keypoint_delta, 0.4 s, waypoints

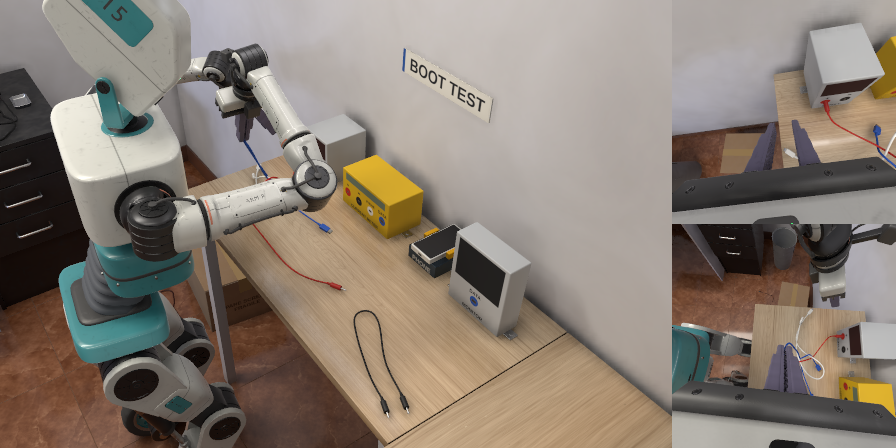R -227 856 1381, -18 91 37, 88 -2 47, 2. L -191 984 1631, 43 86 29, 56 0 -83, 30. Base. Camera 1109, 0 63 77, 100 0 0

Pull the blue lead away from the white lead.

R517366511545502517540499504 L499500500501499500501499500 B500500500
